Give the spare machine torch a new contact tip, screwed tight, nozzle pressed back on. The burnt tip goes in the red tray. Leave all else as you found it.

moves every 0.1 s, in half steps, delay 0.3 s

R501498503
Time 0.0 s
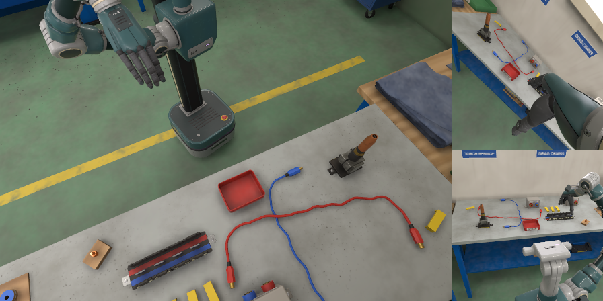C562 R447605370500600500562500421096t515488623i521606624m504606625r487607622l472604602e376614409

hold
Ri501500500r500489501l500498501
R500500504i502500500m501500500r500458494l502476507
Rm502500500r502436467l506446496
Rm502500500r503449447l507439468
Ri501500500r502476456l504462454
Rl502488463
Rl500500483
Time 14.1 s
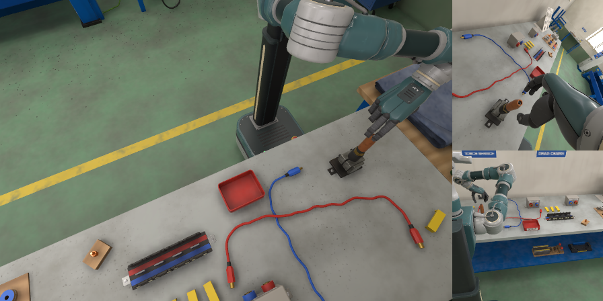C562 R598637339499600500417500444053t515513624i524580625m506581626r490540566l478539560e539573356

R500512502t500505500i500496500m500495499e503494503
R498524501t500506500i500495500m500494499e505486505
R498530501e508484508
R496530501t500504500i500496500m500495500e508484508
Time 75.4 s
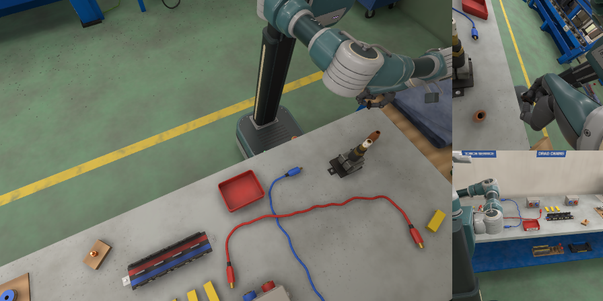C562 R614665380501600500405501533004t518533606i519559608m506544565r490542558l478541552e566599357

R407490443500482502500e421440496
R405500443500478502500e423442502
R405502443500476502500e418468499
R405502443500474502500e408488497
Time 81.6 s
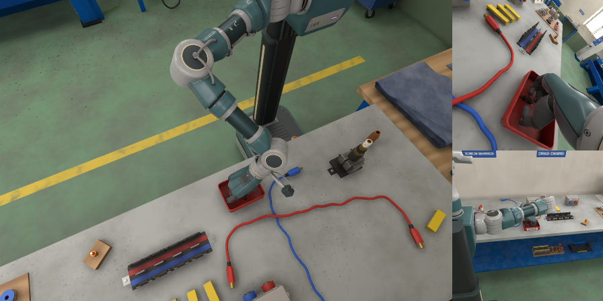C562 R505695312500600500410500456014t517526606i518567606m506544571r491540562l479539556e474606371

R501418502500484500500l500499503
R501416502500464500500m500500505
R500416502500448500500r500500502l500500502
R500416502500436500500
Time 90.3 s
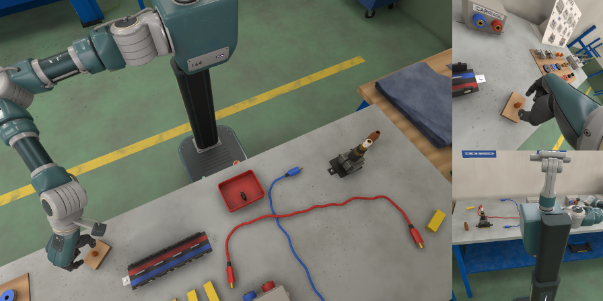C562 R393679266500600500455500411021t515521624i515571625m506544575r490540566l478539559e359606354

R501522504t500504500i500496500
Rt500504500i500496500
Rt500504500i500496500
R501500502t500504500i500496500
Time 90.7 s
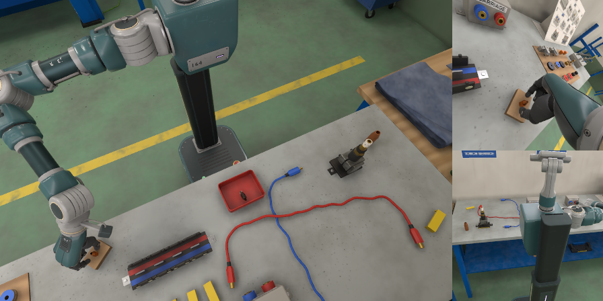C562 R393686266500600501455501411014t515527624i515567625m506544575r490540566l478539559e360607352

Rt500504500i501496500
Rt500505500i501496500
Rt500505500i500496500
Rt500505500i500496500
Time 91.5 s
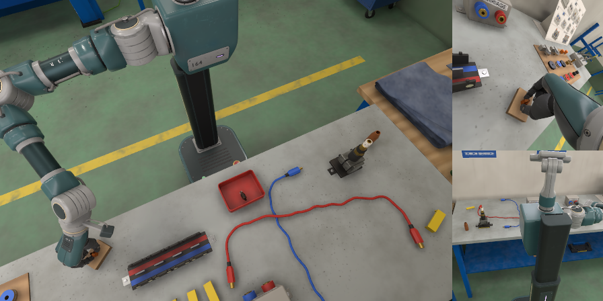C562 R393687266500600500455501411003t515534625i516559626m506544575r490540566l478539559e360607351

Rm500500497r500500497
Rm500500497r500500497l501500498
R501498502m500500497l501500498
R501490502m500500497r500500497l500500498
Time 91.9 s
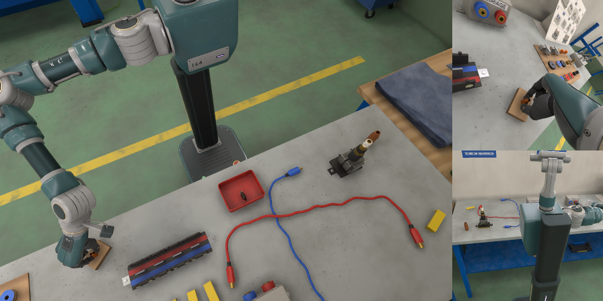C562 R393687266500600500455500411001t515535624i516558625m507544572r490540563l479539557e360607351

R501480502m500500497r500500497l500500498
R501470502
R501462504i501489496m500500497r500501497l500501498
R501440502
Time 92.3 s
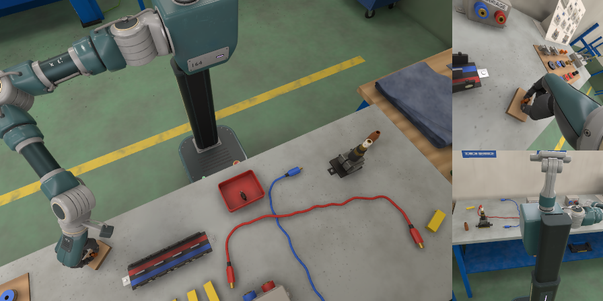C562 R393686266500600500455500411001t515536624i516559625m507544568r490540560l479540555e360607352

R501418502
R500404502m500501498r500501499l500501499
R501398502500500502500
R501396502
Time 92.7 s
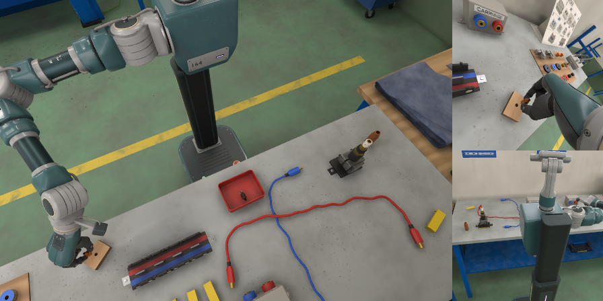C562 R393676266500600500455500411001t515536624i516558625m507544565r490541557l478540552e359606354

R505398503m500500499r499501499l500501499
R517400506
R533406510
R556418515500498500500
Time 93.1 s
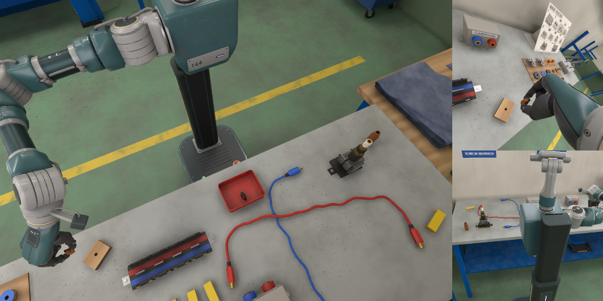C562 R393655266500600500455500411002t515535624i516558625m507545563r490542557l478541551e357606357

R575434522500494500500
R593458526500482500500
R604478528500470500500
R608492529500462500500
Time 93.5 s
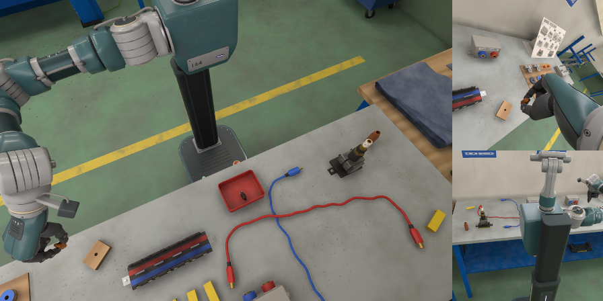C562 R402637268500600500456500410001t515535624i516558625m507545563r490542556l478542551e359604354

R608496529502456500500
R606500529502450500500
R608498529500446500500e520474478
R608500529500444498500e520466478
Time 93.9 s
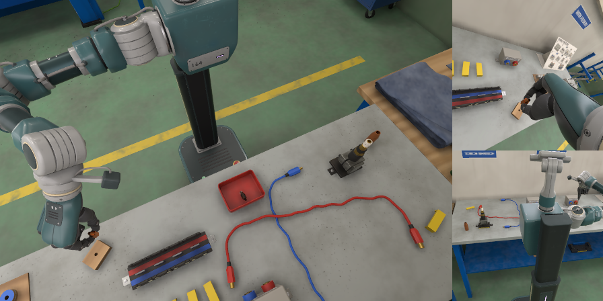C562 R423633274500600500477500403001t515535624i516558625m507545563r490542556l478542551e363601347

R608496529500444498500e525474471
R608500529500444498500e531484466
R609500527500442500500
R609498527500442500500
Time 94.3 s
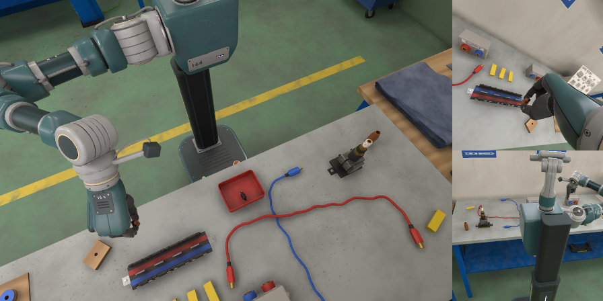C562 R446633279500600500515500401001t515535624i516558625m507545563r490542556l478542551e368596341

R608500529500444498500
R608500529500448498500
R608500529500452498500
R608498529500456498500e566482456
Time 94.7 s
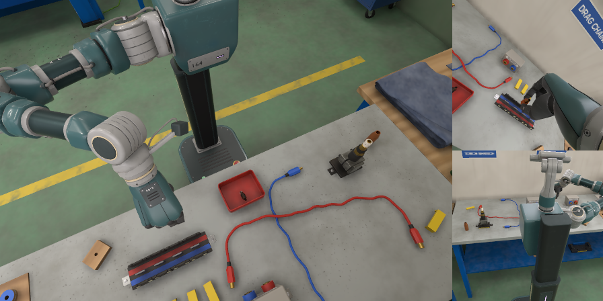C562 R468633284499600500554501416001t515535624i516558625m507545563r490542556l478542551e376592332

R604498528500460498500e569482459
R589498525500470498500e564488466
R567500520500480498500e551494475
R537500511
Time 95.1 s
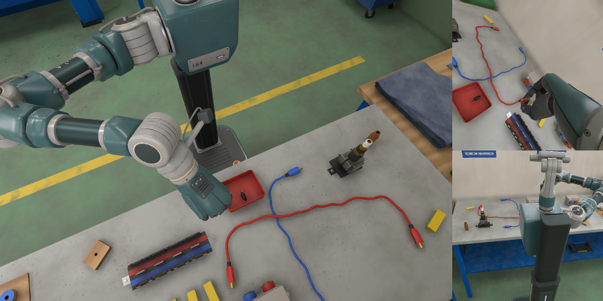C562 R491633290499600500579501439001t515535624i516558625m507545563r490542556l478542551e389589322

R513498505498498500500
hold
hold
hold
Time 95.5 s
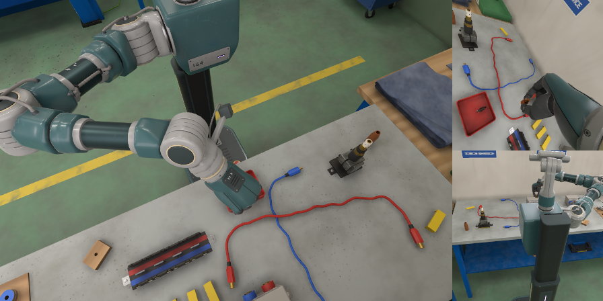C562 R503633293500600501586500449001t515535624i516558625m507545563r490542556l478542551e400586316

B500504500
B500513500
B500523500
B499533501
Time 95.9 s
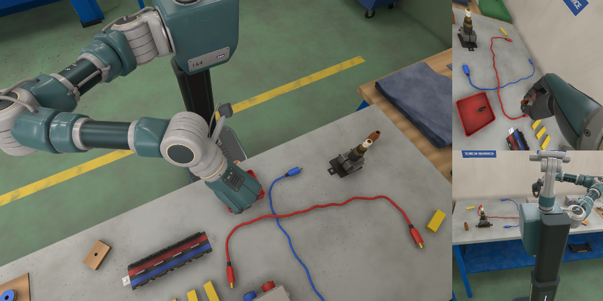C562 R503633293500600500586500449001t515535624i516558625m507545563r490542556l478542551e400586316

B499542502
B499551501
B499557501
B499562501
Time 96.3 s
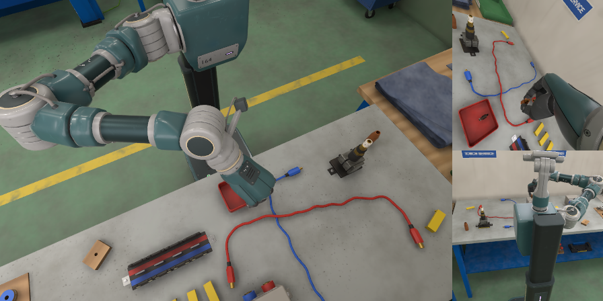C562 R512633297500600500586500449001t515535624i516558625m507545563r490542556l478542551e408586319

B499566502
B499569501
B499571501
B499572501
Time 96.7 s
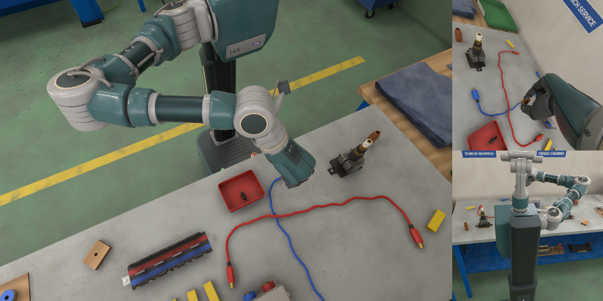C562 R535633307500600500586500449001t515535624i516558625m507545563r490542556l478542551e430586329

B499571501
B499568501
B499564502
B499559502
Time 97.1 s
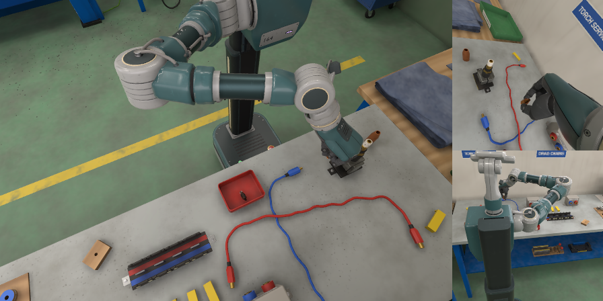C562 R563633320500600500586500450001t515535624i516558625m507545563r490542556l478542551e457586341

B499553501
B499546500
B500538500
B500528501
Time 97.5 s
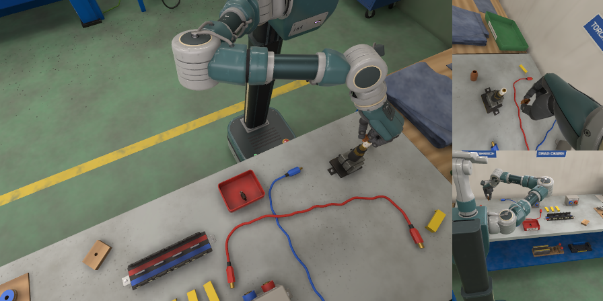C562 R587633332500600500587500450001t515535624i516558625m507545563r490542556l478542551e482586353

B500519501
B500509500
hold
hold
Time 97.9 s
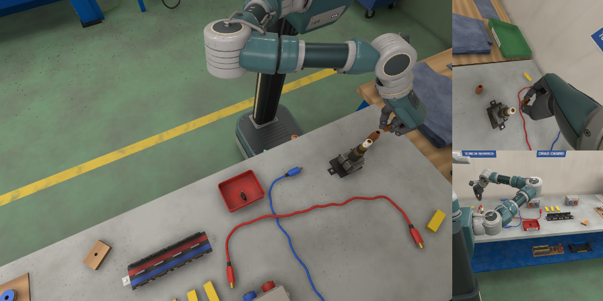C562 R601633338500600500587500450001t515535624i516558625m507545563r490542556l478542551e497586360

hold
hold
hold
hold
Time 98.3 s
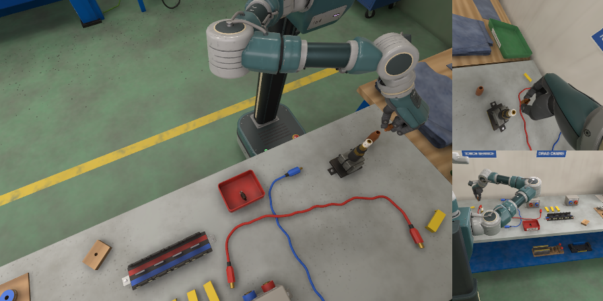C562 R601633338500600500587500450001t515535624i516558625m507545563r490542556l478542551e499586361

hold
hold
R494508500
R486518499
R480524499
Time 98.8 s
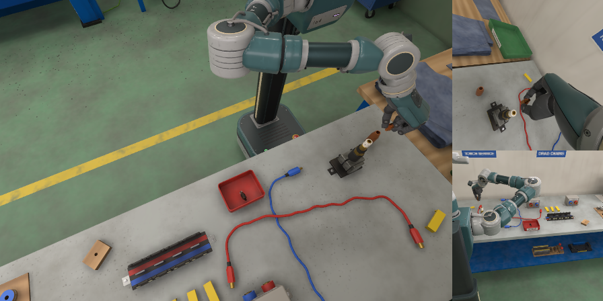C562 R602633338500600500587500450001t515535624i516558625m507545563r490542556l478542551e499586361

R482522500
R489514501
hold
R501500502
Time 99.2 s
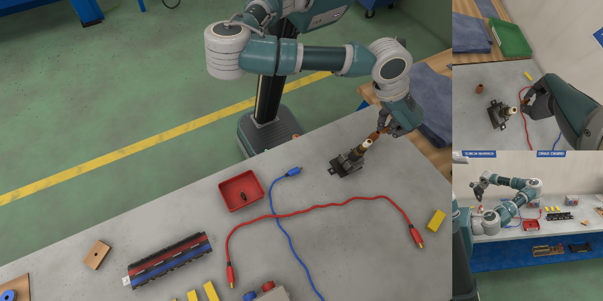C562 R599636338500600500587500450001t515535624i516558625m507545563r490542556l478542551e496588362

hold
hold
hold
R497514503499500496500
R495530503498500493500
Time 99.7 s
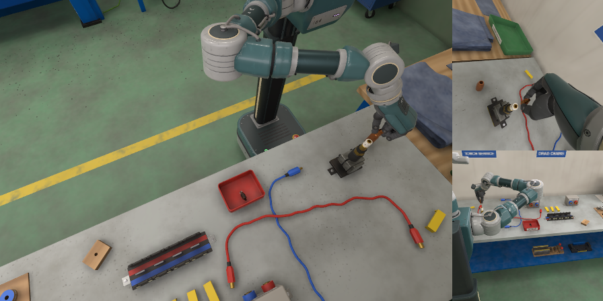C562 R598638337500600500587500450001t515535624i516558625m507545563r490542556l478542551e495589362

R495534503498500493500
R499526504
R501520504499500498500
R501516502
R501512502
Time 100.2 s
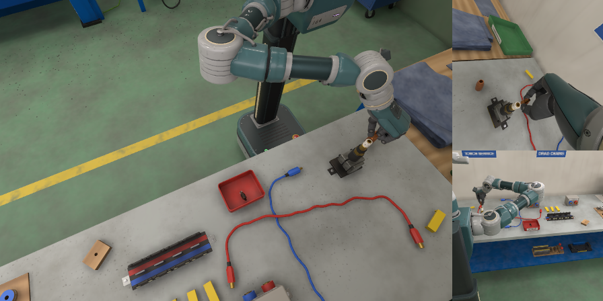C562 R597643337503600499587496450001t515535624i516558625m507545563r490542556l478542551e493592363

R501510502
hold
R501504502
hold
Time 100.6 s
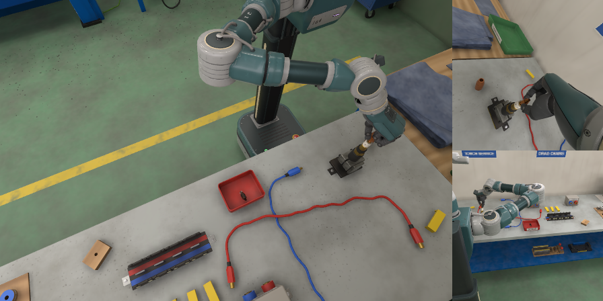C562 R597647337505600498587495450002t515535624i516558625m507545563r490542556l478542551e492594363

hold
R502502500501514502500t502512496i502488495r500501500
R502502500501526502500t502513496i502487495
R504502501501532504500t502514496
R502502500501534504500e520484493
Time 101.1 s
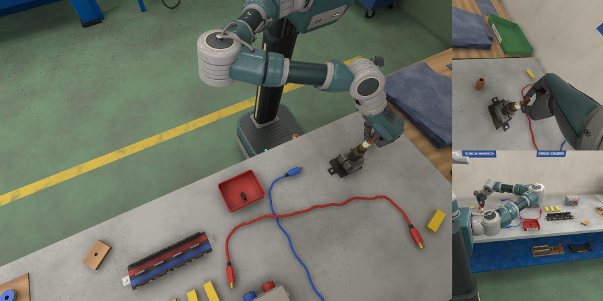C562 R597647337505600498587495450002t515535624i516558625m507545563r490542556l478542551e492595362

R504502501501534504500
R502502500501536504500
R501502502501548502500
R501502502500564500500
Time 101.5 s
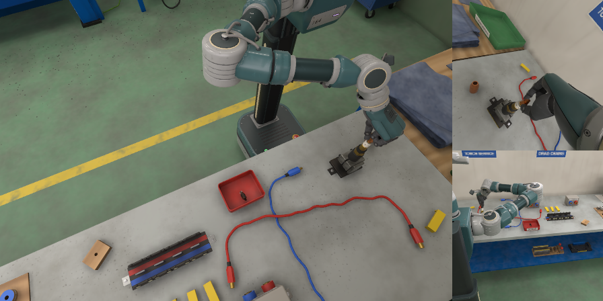C562 R597647337502600499575498433002t514534624i516557625m507545563r490543556l478542551e496593361

R501502504500586500500
R499502504500604500500
R500502506500614502500t504515495
R500502506498616501500e610486482
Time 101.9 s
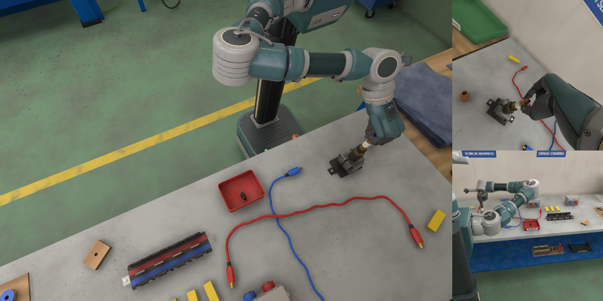C562 R597647337500600500548500412002t514534625i516557624m507545563r490543556l478542551e502590359

R500502508500614502500e608454498
R498502508500614502500e606428514
R499502506500616502500e603422526
R497502505500616502500e596434530
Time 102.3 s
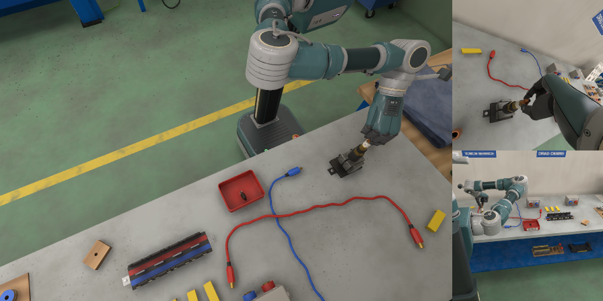C562 R597648338501600501473501404001t514535624i516558625m507545563r490543556l478542551e522588354

R497502505500616502500e576474519
R499502504500616502500
R499502504500616500500
R499502504500616500500
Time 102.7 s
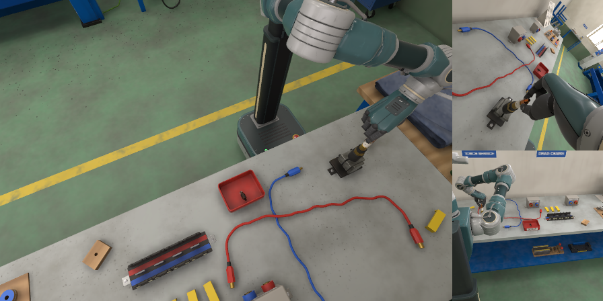C562 R597648338501600500411501454001t515535624i516558625m507545563r490543556l478542551e543573358

R499502504500616500500e502528490
R500502502500614500500
R500502502500614500500
R500502500500616500500
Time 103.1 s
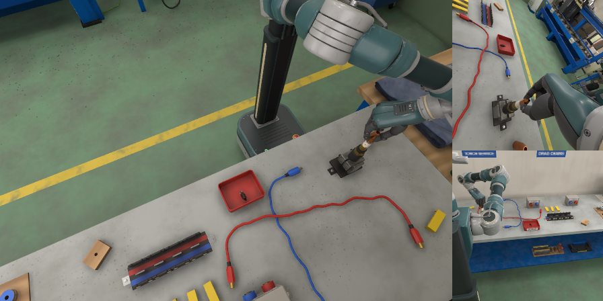C562 R597648338500600500406500535002t515535624i516557625m507545563r490543556l478542551e549577358

R500502498500616498500
R500504498499616498500
R500504498498616500500
R500504500500616500500
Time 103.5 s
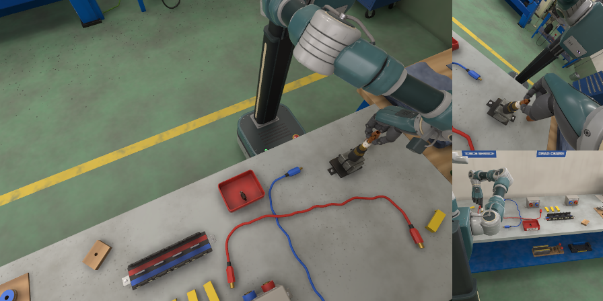C562 R597648338500600500462500592002t514535624i516557625m507545563r490543556l478542551e544581356

R500504500500616498500
R500504500499614498500e398486522
R500504500498612500500e403490527
R500504500498608500500e421484530
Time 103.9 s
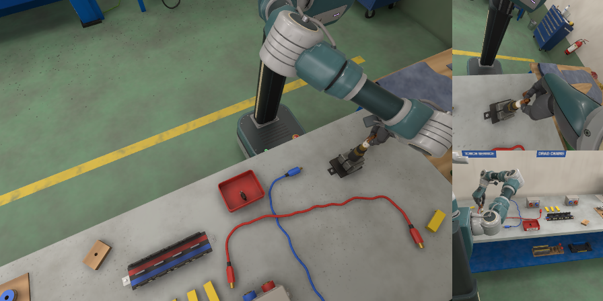C562 R597648338499600500542500591001t515536624i516558625m507545563r490543556l478542551e525580356

R500504500499596498500e441478529
R500504502499578498500
R500502502499546498500
R501502502498518500500
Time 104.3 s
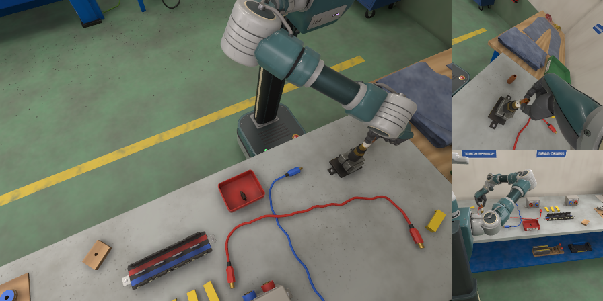C562 R597648337499600500594501533001t516536624i516558625m507545563r490543556l478542551e507576361

hold
hold
Rt501511497i502489497
R501504502t500504499i500496499
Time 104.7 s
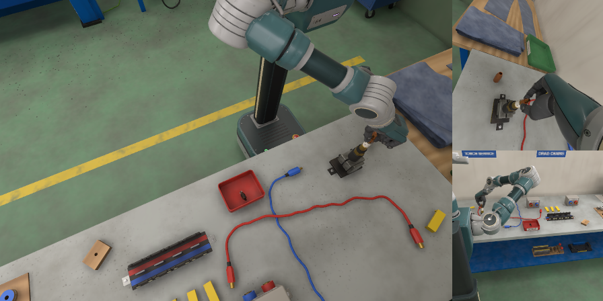C562 R597647337501600500600499497001t516535624i516558625m507545563r490543556l478542551e503570365

Rt500499500i500501500
R501504502500494500500
R501504502500470500500t500499500i500502500
R501500502500444502500t500498500i499503500
R501498502500416502500t500495500i499505500m500500501r500500501l500500501
R503498505502398500500i500505500m500499505r500498504l500498503
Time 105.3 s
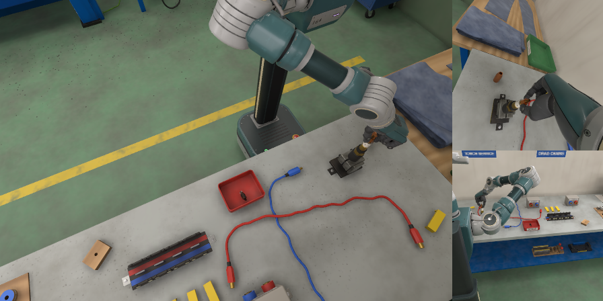C562 R597648337500600500600500501004t516533625i516559625m507545563r490543556l478542551e503570365

R503500505502388500500i500503500m500499504r500499503l501498505
R503498505502386500500m500499507r500498506l501499503
R502498507502386500500t499500500i499501501r500499505l501498503
R500498506502384500500m499501504r500500504l501498503
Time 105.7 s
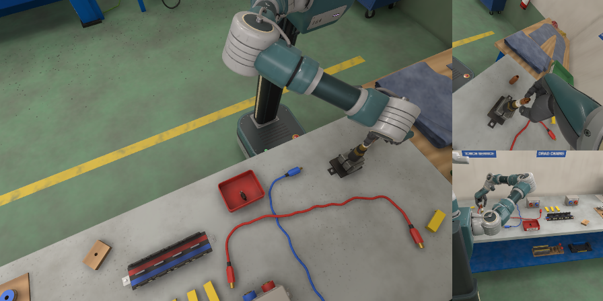C562 R597648337500600500581500559011t516528625i515564625m507544566r490542558l478541553e509582358

R499498506500384502500m499500502r500500502l501499504
R499498506500386502500m500500502r500500502e595498501
R499498506500386502500m500500502
R499498506497386503500m500500502r500500502l500500501e573470514
